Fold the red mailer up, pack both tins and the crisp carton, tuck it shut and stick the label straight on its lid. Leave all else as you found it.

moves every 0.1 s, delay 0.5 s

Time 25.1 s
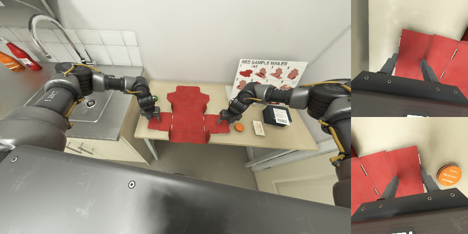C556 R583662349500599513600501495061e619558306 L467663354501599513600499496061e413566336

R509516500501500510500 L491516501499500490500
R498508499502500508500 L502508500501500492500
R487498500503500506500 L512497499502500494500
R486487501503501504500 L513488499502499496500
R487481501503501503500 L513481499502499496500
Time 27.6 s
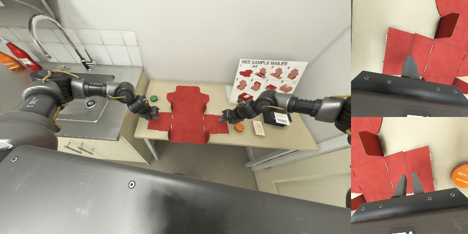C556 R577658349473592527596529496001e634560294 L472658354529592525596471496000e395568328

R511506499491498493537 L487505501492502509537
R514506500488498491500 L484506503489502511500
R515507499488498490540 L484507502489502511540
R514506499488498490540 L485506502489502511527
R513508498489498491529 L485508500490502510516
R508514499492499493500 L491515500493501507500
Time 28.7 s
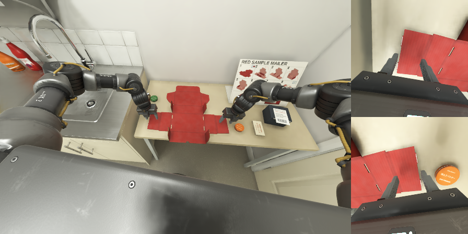C556 R585663349491600502600509495059e619558306 L463664355509600502600491496060e407565334

R492503500 L509503499
R490503500 L511503499
hold
R494503500
hold
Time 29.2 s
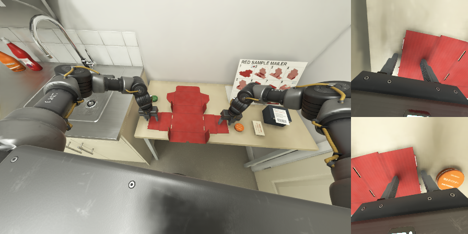C556 R585669349494600500600506496060e615562308 L463669355505600500600495495061e411568336

hold
R495500500 L505500499
R495498500500500502500 L505498499
R497494501503500501500 L504494500503499499500
R496490501506500499500 L505489500506499500500
R493485500509500498500 L506484499510500501500
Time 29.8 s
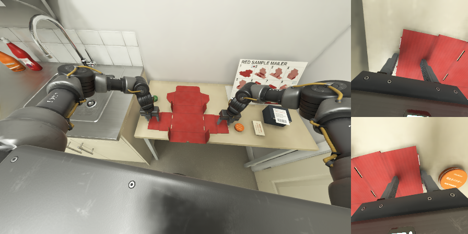C556 R584668349495600500600505496060e614562309 L465669355505600500600495495061e413568336

R491482500511501497500 L509482499512500502500
R487480501512501498500 L513481499512500500500
R485481501510500500500 L515481499510500499500
R487488501507499501500 L513487500506500498500
R491495501
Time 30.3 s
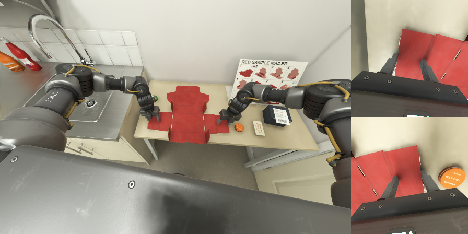C556 R583665349497600507600503496060e617559307 L465665355503600507600497495061e412566336

hold
hold
R503508500500500505500 L497507500500500495500e486502495
R511515500500500508500 L490514500500500492500
R515520499500500510500 L485520500499500490500
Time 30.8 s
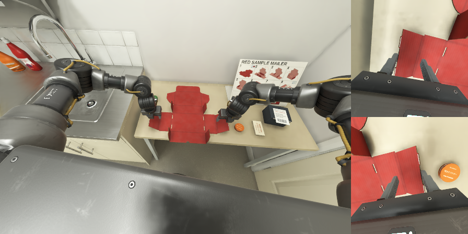C556 R579658349501598521600500496060e620555306 L469658355501598521600500495061e414563337

R514518500501500511500 L486518501499500489500
R503511499502500509500 L497511500501500491500
R491503500503500506500 L509502499502500493500
R485491501503500504500 L515491499503500495500
R486483501503500504500e503490500 L514483500503499496500
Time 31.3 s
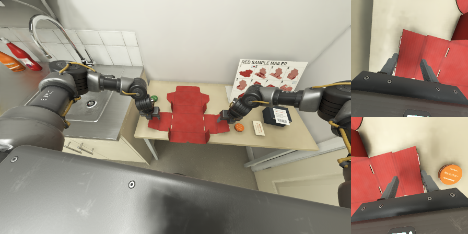C556 R583663349493598520600508495059e625559301 L465663354508598520600492495060e405566333

R480478502503500506500e504489499 L519477499502500494500
R477479501503500508477 L522478499502500491476
R483487501502499511500 L517486499500500489500
R497494501501500511463 L505494500500500490460
R500501500500500506500 L501501500500500494472
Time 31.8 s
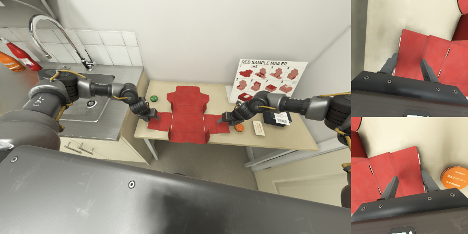C556 R582662349485596524598517495061e630560298 L466663354517596523598483496062e399568330

R497505500 L503506499
R496506500 L503506500500500500500
hold
hold
R500500500500500499482 L501500499500500500482
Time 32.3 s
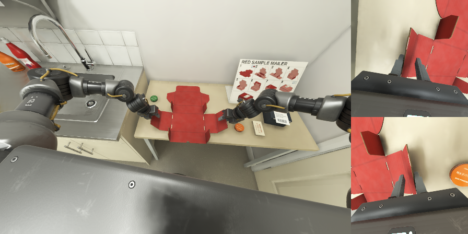C556 R577657349473592527595530496018e634559294 L471657354529592525596471496018e394567327

hold
L499500500
hold
hold
hold
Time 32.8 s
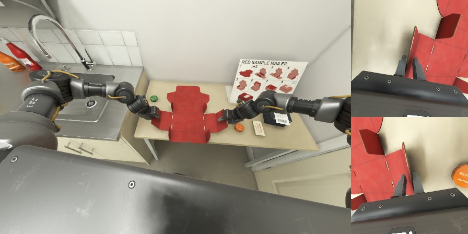C556 R576658349473592527595529496018e633560295 L472658354530592525595471496005e395568328

hold
L495501500
hold
hold
R505495499 L496496500500500504500
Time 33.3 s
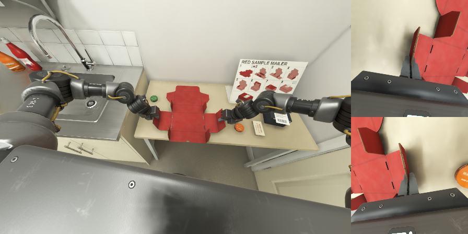C556 R575658349471592527595531496002e633560295 L473658354532592524595469496002e395568327

R504490499500500495500 L497490500500500505500
R501483500500500493500 L500483500501500507500
R496478500500500491500 L504478500501500509500
R490473501500500489500 L511474500501500511500
R482472501499500488500 L518473499500500512500e549473524
R476475502499500488500 L525475499500500512500e556471524
R473479502499500488500 L527478499500501512500e561469520
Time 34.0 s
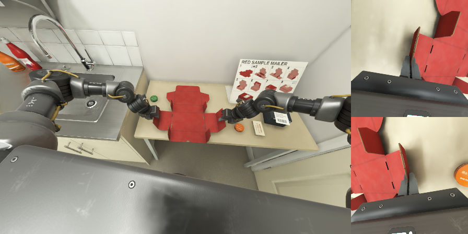C556 R575655349473593527596529496002e633558296 L473655354529592524596471496002e397566329

R474484502499500489500 L526483498501501511500e562470514
R477488501500499490522e460485522 L523488498501500510522e557473509
R485493500500500494500 L515493499501500506500e537480505
R493497500500500498528 L507496499500501502526e516487502
R504502500500500503500 L496502500500501497500e490497500
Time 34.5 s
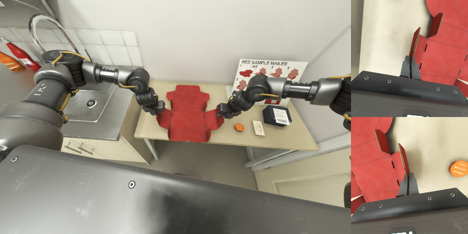C556 R567643349492596526599509495002e619546308 L481643354510596525599490496002e420552340

R511504499500500506511 L489504500500500494503
R516504499500500508500 L484505501499500492500
R516501499500499509500 L484501501499500491500
R515490499501499509500 L485490500499500491500
R512478499501500508506 L488477500500500492506
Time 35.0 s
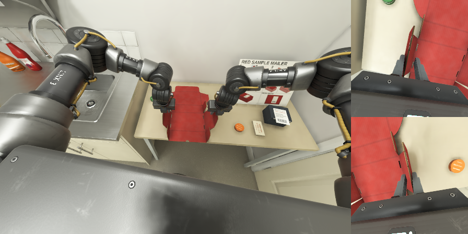C556 R560639350503597526600498495029e609543313 L488639353500597526600502495031e435544343

R508467499500500506500 L492466500500500494500
R502465496499503505506 L497465501499498495513
R483482484496515507500e499490500 L510482509494483493500
R463503471493529510507e487505510 L524504517489467491513
R452517463490537513500e480517516 L532517523486459489500
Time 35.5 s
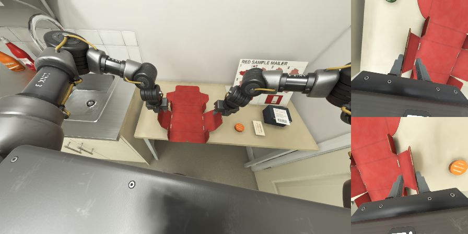C556 R567637349489596526599512496040e624543304 L481637353513596525599488496040e415544339

R451518463490539513507 L533518524486457488512
R450519463490540513500 L534518523486457489500
R448520465491540511508 L534518520486457491510
R448524472491540509500 L535519519485458495500e544518504
R447528479492541506509 L536522517484460499507
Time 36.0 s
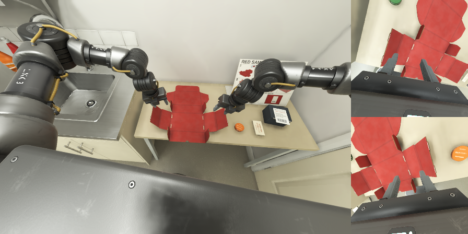C556 R559629342483595524592525469053e623541305 L486629359519596521593476527066e417542340

R448532485493541503500 L534531515484464502500
R450534489494539500503 L528541511485469504500
R454540496497529497500e426529507 L516551507490478503500
R463542503501518495500e436529499 L505552503495488502500
R478528504502508496500e462519497 L499536501499495501500
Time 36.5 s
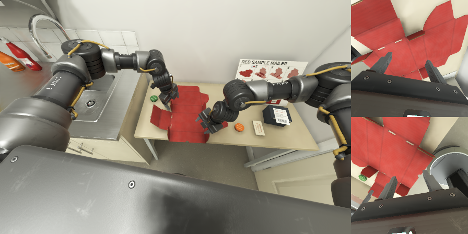C556 R533640325480596522543529415075e601555316 L503639370521597511544481588095e438553343

R492511502e486508498 L499515501
hold
hold
hold
L499500500
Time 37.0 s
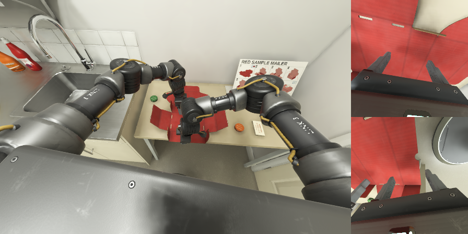C556 R511660322495597524497524403080e568569318 L513661373514599498505501600095e461569337

hold
R500500501
hold
hold
hold
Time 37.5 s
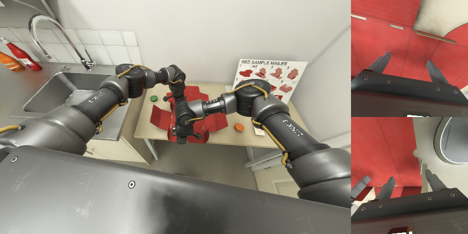C556 R510661322496597524496524403080e567570318 L513663374514599499505500600095e461569337

R501514502500501500500 L501508501
R502527505 L503516502
R502525508 L503518502
R502511510 L502512501
R501502509 L500507500
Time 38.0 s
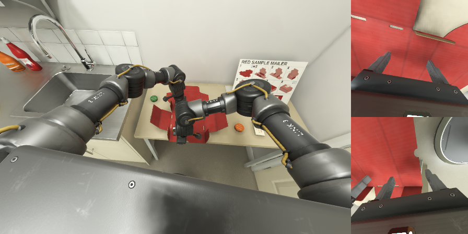C556 R510661322496597524496524403080e567569318 L512663374514599499505500600095e461569337

R500498507500500501500
R500492506500499503500
R500487505500498507500
R501483508498498510500
R501481511495498513500e537489500
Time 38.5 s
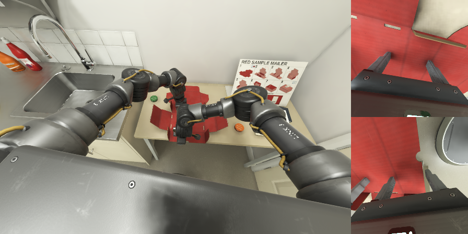C556 R511669326496597524495524403080e568575317 L513668375514599499505500600095e465573336

R501481516494498515500e542489498 L499507499
R501481520493498517489
R502483521493498517500
R502486519493499516474
R502492516494499514500
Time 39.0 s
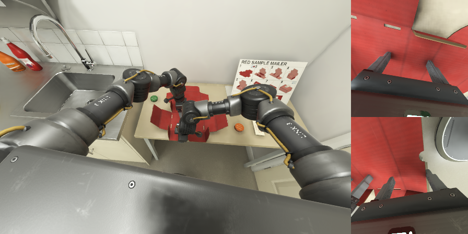C556 R511665327488597523496522403081e576573317 L514668375514599499504500600095e466573336

R502495513494500513473
R501498508496500510500
R501500503498501508480
R500506498500501505500
R500511495500500503500
